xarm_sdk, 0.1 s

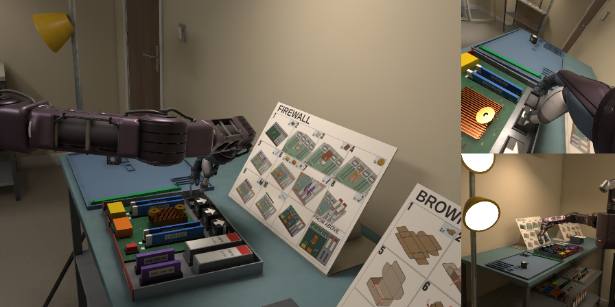R 437 -390 82, -20 19 -96, 68 73 0, 42, tips 14 12 105, 20 66 106, 5 66 106, -8 35 50, -18 33 45. Base. Camera -485 -886 554, 86 38 -34, 42 -91 4
arm.set_servo_cartesian([437.5, -390.5, 82.2, 179.9, -16.3, 137.2])
arm.set_gripper_position(439)
arm.move_thumb(13.6, 12.0, 104.6)
arm.move_index(20.1, 66.0, 105.6)
arm.move_middle(5.2, 66.3, 105.8)
arm.move_ring(-8.1, 34.9, 49.7)
arm.move_little(-18.2, 33.4, 45.1)
base.move(0.0, 0.0, 0.0)

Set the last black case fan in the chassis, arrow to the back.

arm.set_servo_cartesian([455.8, -343.8, 89.1, 180.1, -14.6, 133.9])
arm.set_gripper_position(425)
arm.move_thumb(12.6, 13.0, 104.6)
arm.move_index(20.2, 65.8, 105.6)
arm.move_middle(5.1, 66.4, 105.8)
arm.move_ring(-8.2, 33.8, 53.1)
arm.move_little(-18.0, 32.4, 49.4)
base.move(0.1, 0.0, 0.0)
